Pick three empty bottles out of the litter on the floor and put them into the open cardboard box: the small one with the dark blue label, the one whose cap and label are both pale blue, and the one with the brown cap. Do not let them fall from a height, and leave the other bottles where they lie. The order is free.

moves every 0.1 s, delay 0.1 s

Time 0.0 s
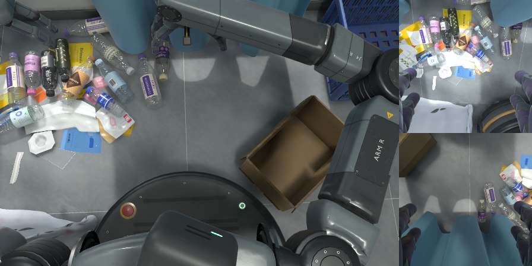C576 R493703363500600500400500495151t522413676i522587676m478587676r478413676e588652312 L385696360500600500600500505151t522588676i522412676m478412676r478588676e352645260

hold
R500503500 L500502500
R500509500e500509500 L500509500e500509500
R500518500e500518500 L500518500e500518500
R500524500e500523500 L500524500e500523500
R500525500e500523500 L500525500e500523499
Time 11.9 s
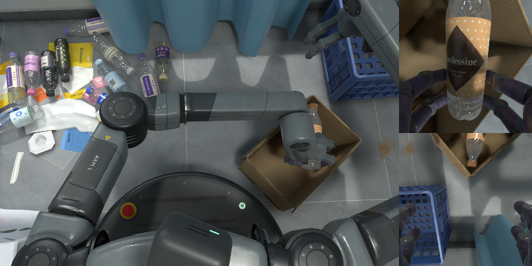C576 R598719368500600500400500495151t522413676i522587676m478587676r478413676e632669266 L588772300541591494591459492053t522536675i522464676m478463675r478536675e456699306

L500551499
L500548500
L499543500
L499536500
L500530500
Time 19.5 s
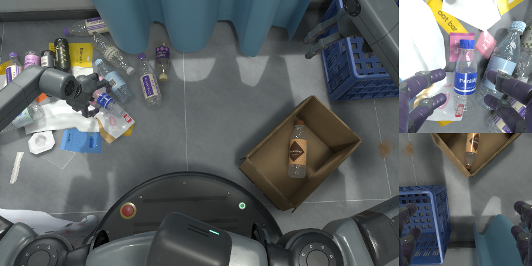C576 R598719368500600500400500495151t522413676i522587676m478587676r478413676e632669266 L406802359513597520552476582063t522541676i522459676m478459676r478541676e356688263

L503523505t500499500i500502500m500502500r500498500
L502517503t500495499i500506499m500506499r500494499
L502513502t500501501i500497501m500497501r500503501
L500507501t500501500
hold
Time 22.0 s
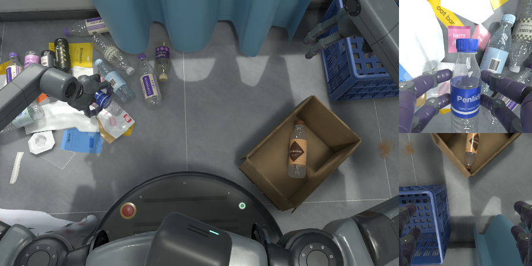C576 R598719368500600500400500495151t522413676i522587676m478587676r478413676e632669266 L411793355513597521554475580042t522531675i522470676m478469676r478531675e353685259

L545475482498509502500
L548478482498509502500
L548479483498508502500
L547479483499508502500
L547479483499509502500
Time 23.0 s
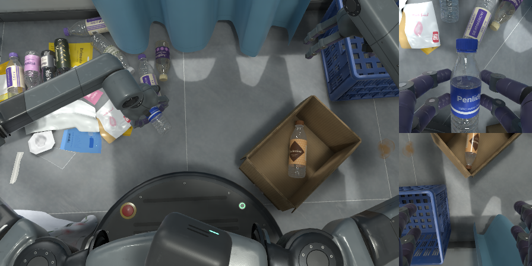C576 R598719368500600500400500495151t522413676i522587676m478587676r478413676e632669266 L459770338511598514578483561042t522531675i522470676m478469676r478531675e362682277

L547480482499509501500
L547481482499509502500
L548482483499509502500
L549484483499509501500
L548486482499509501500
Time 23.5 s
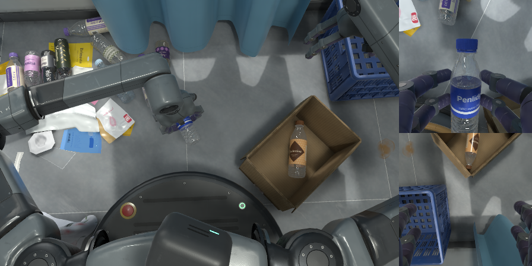C576 R598719368500600500400500495151t522413676i522587676m478587676r478413676e632669266 L488758327509599510588487546042t522531675i522470676m478469676r478531675e378682294

L549487482499509501500
L550489482499509500500e545497524
L550491482499509500500
L550493481499509501500
L550495481499509501500
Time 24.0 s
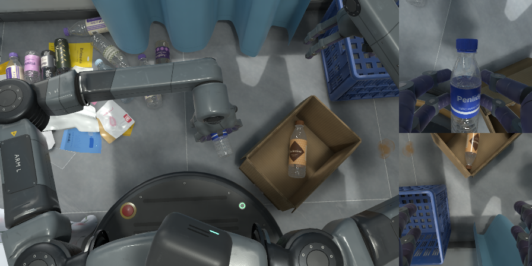C576 R598719368500600500400500495151t522413676i522587676m478587676r478413676e632669266 L516752317509599506595490530042t522531675i522470676m478469676r478531675e401681308

L550497482499508500500
L550499482499508500500
L550500481499509500500
L550500481499509500500
L549501482500508499500
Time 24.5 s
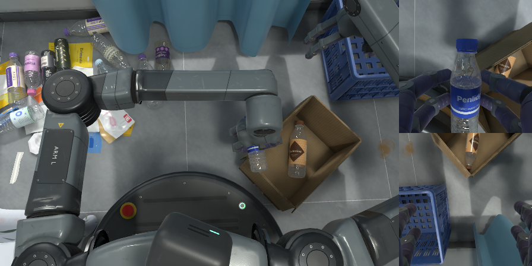C576 R598719368500600500400500495151t522413676i522587676m478587676r478413676e632669266 L544751307507600503599493514042t522531675i522470676m478469676r478531675e430682314

L546501483500508499500
L541501485499507500500
L534501487499506499500
L527501490500505499500
L515500495
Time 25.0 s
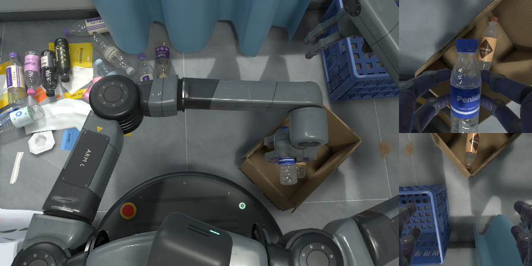C576 R598719368500600500400500495151t522413676i522587676m478587676r478413676e632669266 L566752299506600500600494501042t522531675i522470676m478469676r478531675e455683311

hold
hold
hold
L500513500
L500527500
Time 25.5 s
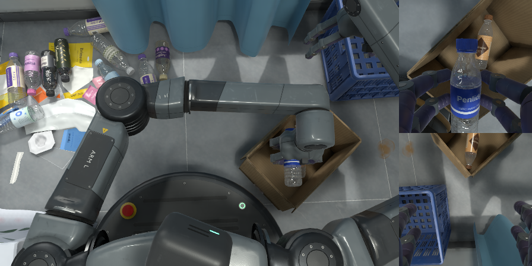C576 R598719368500600500400500495151t522413676i522587676m478587676r478413676e632669266 L569752298507600500600493500042t522531675i522470676m478469676r478531675e459683310

L500539500
L501545499
L500549499
L500550500
L500550500
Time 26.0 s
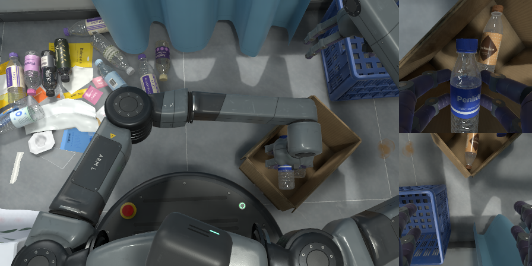C576 R598719368500600500400500495151t522413676i522587676m478587676r478413676e632669266 L569776298506600500600494500042t522531675i522470676m478469676r478531675e460691308

L500549499
L500545499
L499540500
L499533500
L500527500
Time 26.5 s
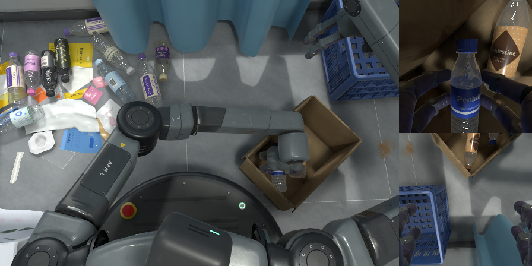C576 R598719368500600500400500495151t522413676i522587676m478587676r478413676e632669266 L569801298506600500600494500042t522531675i522470676m478469676r478531675e463702303

L500522499
L500516500
L500508500
hold
hold
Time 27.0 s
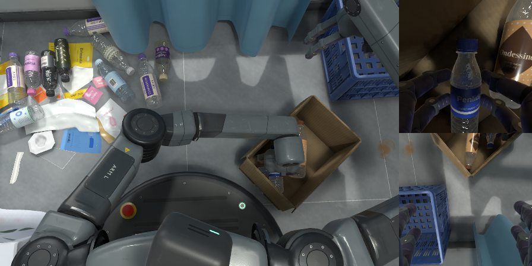C576 R598719368500600500400500495151t522413676i522587676m478587676r478413676e632669266 L569810297507600500600493500042t522531675i522470676m478469676r478531675e465707300

hold
L500500500500501500500t500494499i500509498m500509498r500492498
Lt500498499i500503499m500503499r500497499
Lt500501500i500499500m500499500r500501500
Lt500502500i500498500m500498500r500502500
Lt500503500i500497500m500497500r500503500
Lt500504500i500496500m500496500r500504500
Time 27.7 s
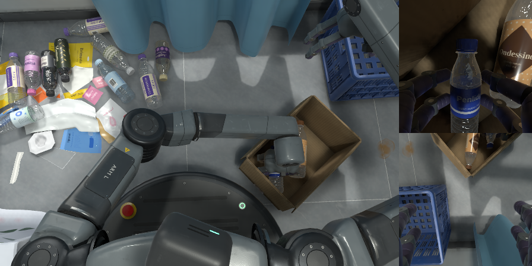C576 R598719368500600500400500495151t522413676i522587676m478587676r478413676e632669266 L569810297507600500600493499045t522532676i522468676m478467676r478533676e465707300

Lt500507500i500493500m500493500r500507500
Lr500505500
hold
Lm500499500
L500497500
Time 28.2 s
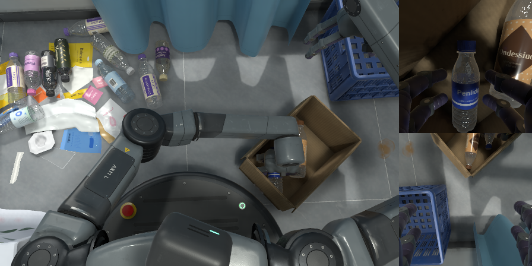C576 R598719368500600500400500495151t522413676i522587676m478587676r478413676e632669266 L569810297507600500600493499060t522540676i522461676m478460676r478539676e465707300

L499485500
L499470500
L500458500e493485510
L500450500
L499446500
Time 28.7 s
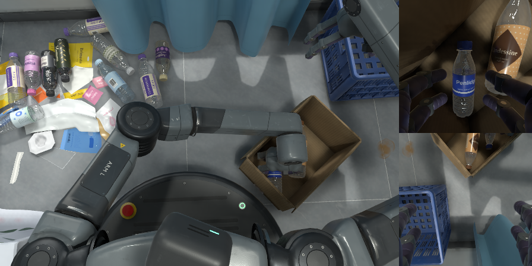C576 R598719368500600500400500495151t522413676i522587676m478587676r478413676e632669266 L569798297507600500600493499060t522540676i522460676m478460676r478539675e462702303

L500445500
L500445500
L498446501
L492448504500499501500
L483452509500498501500
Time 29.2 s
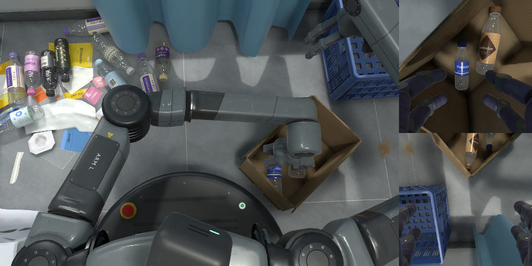C576 R598719368500600500400500495151t522413676i522587676m478587676r478413676e632669266 L568768298507600500600493499060t522540676i522460676m478460676r478539675e459689309

L469465517500496500500
L458479522500495500500
L453491525500494500500
L451498526500493500500e449502503
L450501526500493500500
